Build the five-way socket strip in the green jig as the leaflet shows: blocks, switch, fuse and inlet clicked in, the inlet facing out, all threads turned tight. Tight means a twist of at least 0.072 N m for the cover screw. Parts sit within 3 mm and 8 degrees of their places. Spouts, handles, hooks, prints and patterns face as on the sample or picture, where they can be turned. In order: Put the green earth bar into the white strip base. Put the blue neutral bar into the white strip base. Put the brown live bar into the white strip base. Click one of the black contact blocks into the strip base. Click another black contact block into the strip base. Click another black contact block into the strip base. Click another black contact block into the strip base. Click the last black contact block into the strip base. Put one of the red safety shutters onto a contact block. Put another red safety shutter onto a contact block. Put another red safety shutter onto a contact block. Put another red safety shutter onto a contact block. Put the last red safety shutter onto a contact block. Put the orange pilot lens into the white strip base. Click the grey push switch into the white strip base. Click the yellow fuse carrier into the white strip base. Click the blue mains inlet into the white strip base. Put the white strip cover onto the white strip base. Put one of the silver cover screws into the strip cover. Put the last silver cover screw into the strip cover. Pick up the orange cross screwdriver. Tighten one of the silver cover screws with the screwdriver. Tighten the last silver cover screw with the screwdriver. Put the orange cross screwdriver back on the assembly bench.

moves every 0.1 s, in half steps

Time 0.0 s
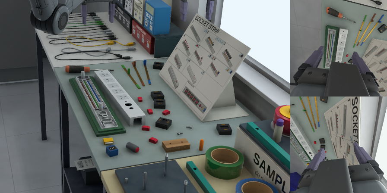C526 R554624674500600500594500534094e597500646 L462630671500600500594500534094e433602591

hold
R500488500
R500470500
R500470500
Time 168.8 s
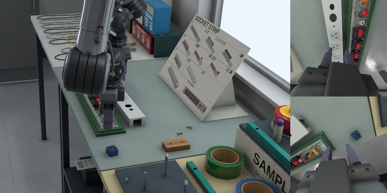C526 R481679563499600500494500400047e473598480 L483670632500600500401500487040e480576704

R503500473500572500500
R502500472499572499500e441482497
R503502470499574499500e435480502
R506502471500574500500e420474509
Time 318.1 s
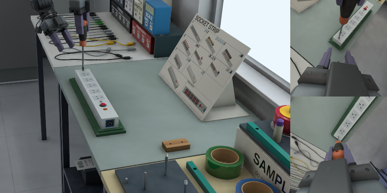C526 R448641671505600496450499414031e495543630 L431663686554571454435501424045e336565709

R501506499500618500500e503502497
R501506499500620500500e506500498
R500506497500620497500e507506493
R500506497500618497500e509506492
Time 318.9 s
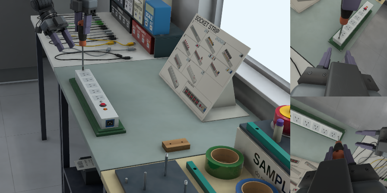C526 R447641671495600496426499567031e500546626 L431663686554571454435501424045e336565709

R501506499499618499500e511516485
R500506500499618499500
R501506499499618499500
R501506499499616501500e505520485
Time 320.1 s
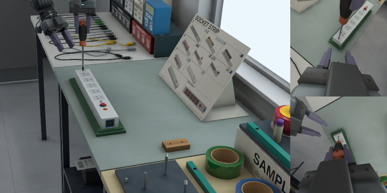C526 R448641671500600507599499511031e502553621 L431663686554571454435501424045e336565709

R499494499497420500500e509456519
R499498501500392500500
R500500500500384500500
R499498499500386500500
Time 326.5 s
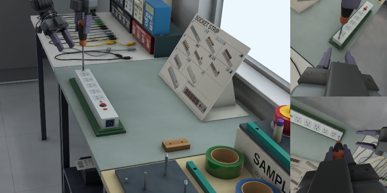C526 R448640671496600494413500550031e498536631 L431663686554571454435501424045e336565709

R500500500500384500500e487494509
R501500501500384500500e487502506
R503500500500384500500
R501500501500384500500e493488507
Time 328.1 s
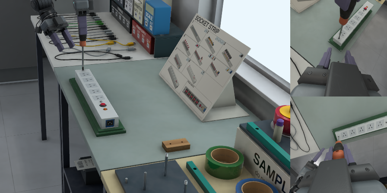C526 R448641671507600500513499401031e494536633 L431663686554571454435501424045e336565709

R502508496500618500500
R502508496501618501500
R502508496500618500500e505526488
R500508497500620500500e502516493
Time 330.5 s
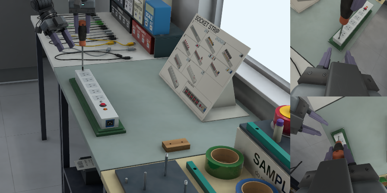C526 R447641671499600507597499522031e501553621 L431663686554571454435501424045e336565709

R500498500499390501500
R500500500500384500500
R499500499500384500500e500460521
R499498499500384500500
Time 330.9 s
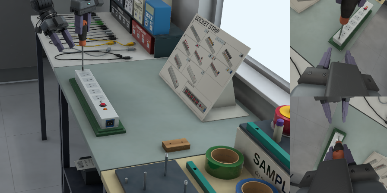C526 R447641671494600503546500589031e503546624 L431663686554571454435501424045e336565709

R500500497500384500500
R499500499500384500500e487458525
R501500499500384500500
R501500499501384499500e482470522
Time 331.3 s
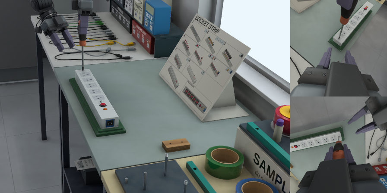C526 R447641671494600497460500592031e500537629 L431663686554571454435501424045e336565709

R501500499501386499500e485496510
R501500499500386500500e485502508
R501500499500384500500e485496510
R503498500500384500500e485498510
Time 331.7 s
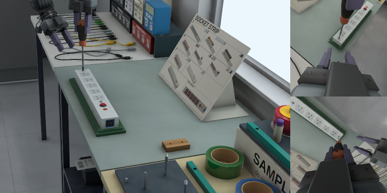C526 R447641671497600494408499538031e496535632 L431663686554571454435501424045e336565709

R503500500500384500500e487502506
R500500500500384500500e488494508
R500500500500384500500e490498506
R501500501500384500500e496506501
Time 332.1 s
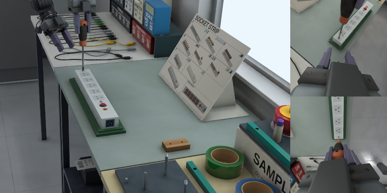C526 R448641671503600494418500443031e494535633 L431663686554571454435501424045e336565709

R500500503500384500500e499504499
R499500501500384500500e500498500
R501498501500384500500e506500498
R501500501500386500500e506500498
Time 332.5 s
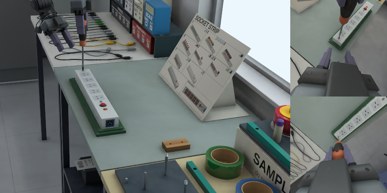C526 R448640671507600499493500400031e494535633 L431663686554571454435501424045e336565709

R500506500499424501500
R500510500500470500500
R500510500
hold
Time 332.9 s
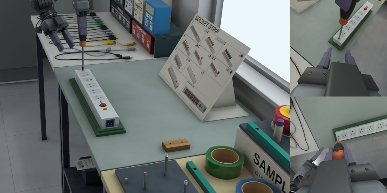C526 R448641671507600502528500404031e494535633 L431663686554571454435501424045e336565709

hold
R500508497500502500500
R500508497500504500500
R500508497500542500500
R500508497500588500500
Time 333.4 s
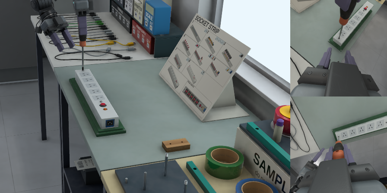C526 R448641671507600500515499401031e494536633 L431663686554571454435501424045e336565709

R500508497500612500500
R500508497500618500500
R502508496501618501500e505534485
R502508496501618499500e506520489
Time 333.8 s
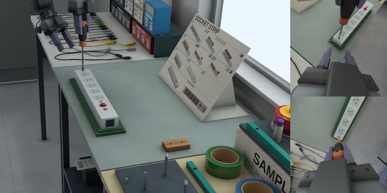C526 R448641671505600495436499423031e494543630 L431663686554571454435501424045e336565709

R500508497500620500500e504508496
R500508497500620500500e507506493
R500508497500618500500e509510489
R499508499499620499500e509510489
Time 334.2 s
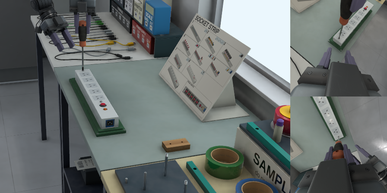C526 R448641671499600493400499502031e496545629 L431663686554571454435501424045e336565709

R499508499499620499500e512514487
R499508499499618499500e514514485
R500508497500618500500e515514484
R500508497500620500500e515518481
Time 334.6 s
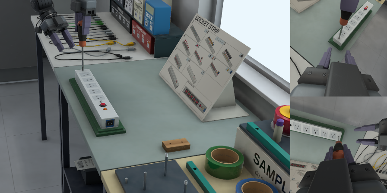C526 R447641671494600496438499579031e500547626 L431663686554571454435501424045e336565709

R499508499499620499500e511518482
R500508500499620499500e507526481
R501508499499620501500e504536475
R501508499499618501500e501540475
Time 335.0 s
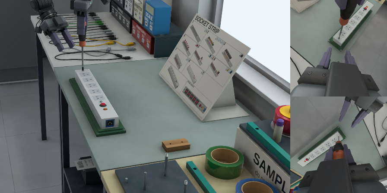C526 R447641671494600501511499599031e502552621 L431663686554571454435501424045e336565709

R501508499499594501500e498530483
R501508499499564501500e499512493
R501508499499548501500e501498499
R500500500500496500500e500500500
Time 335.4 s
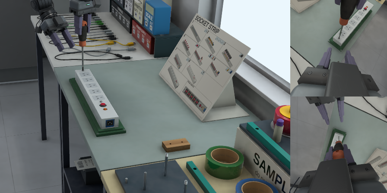C526 R447641672495600505567500574031e502554620 L431663686554571454435501424045e336565709

R499500499
hold
hold
hold
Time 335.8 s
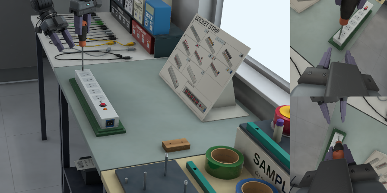C526 R447641672495600505560499580031e502555620 L431663686554571454435501424045e336565709

R501462499499502501500e515460514
R503436492498500507500e535440509
R510466472501498534500e571484445
R511510450506500561500 L501500499500500500508
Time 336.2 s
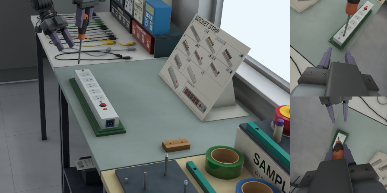C526 R448634668478597505559509580031e510548616 L431663686554571455435501424045e336565709

R520532450528502553500 L514490482505502493500
R522538464555506523500 L528474465514506485500
R521536473569512503500e528576296 L537464451520510480500
R523530477568516493500e487584292 L546458440527512473500
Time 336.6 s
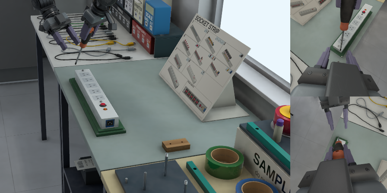C526 R453642660464583543562487577031e524563578 L438657678560569460432518429053e335565707

R524526479565518485500e454576310 L553452437533514468500
R525522480558518484500e437560342 L559454434533514468500
R527524476546514486500e440540385 L572466428530510473500
R524520476533510489500 L579484430521506481500
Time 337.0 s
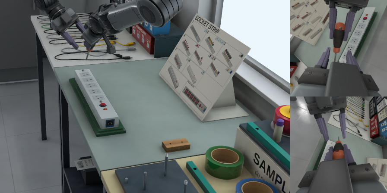C526 R458646656477562575567454559031e514576545 L452649662571564469433547443053e335571701

R516512485517506493500 L567508451
L544524477503502497460
L519516494501500499460
L503506497500500500460
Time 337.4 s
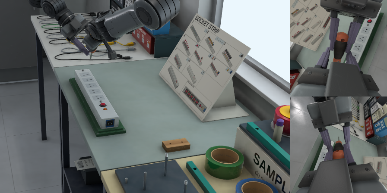C526 R459647655480559578567450555031e511577541 L461652658572563471434550445052e341580695

hold
L501500501499500501460
L500500500499500501490
L500500500500500500490
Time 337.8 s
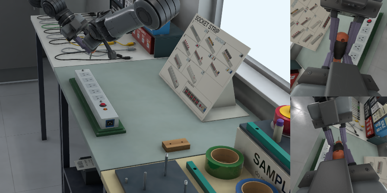C526 R459647655480559578567450555031e511577541 L461652658572563470433550445031e342580695

L499500499500500500490
L499500499500500500490
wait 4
R500500500500500500514
hold
hold
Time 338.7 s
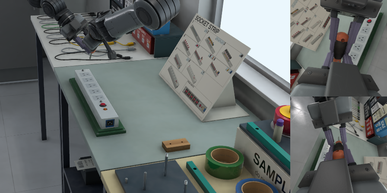C526 R459647655480559578567450555031e511577541 L461652658572563471433550445031e342580695

hold
hold
hold
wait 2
R506480473
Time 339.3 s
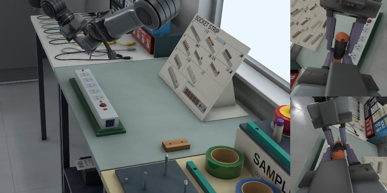C526 R459647655480559578567450555045e511577541 L460652658572563470433550445031e342580695

R513460448 L498504507
R515460441 L493524528504502502500
R510468457 L484544554512508505500
R505482479 L480548558531524510500
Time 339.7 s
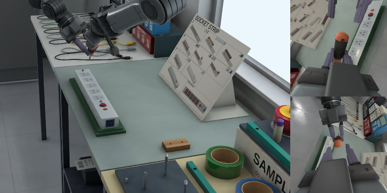C526 R462639644480559578567450555045e514569530 L459657664570565471431551449031e342579697

L479544548549540518500
R500500500 L482540543555548523500
L481538541551552524500
L481536539547554525500
